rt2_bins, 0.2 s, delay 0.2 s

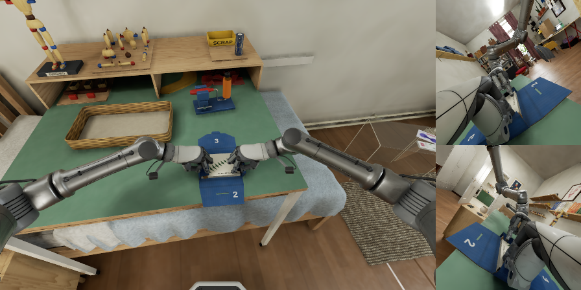R 543 -62 24, -1 45 -89, -2 89 45, 0, tips 23 48 87, 18 52 135, 6 48 80, -11 44 71. L 540 42 27, 5 -45 -89, -8 89 -45, 0, tips 22 -48 87, 19 -52 135, 6 -47 80, -11 -43 72. Base. Head 0 49. Camera 131 -1 641, 66 0 -75, 0 -100 0

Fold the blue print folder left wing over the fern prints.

0 134 125 142 117 127 127 255 128 128 128 128 130 129 128 128 128 128 128 128 128 128 128 128 128 128 255 128 128 128 128 128 128 128 128 128 128 128 128 128 128 128 128 128
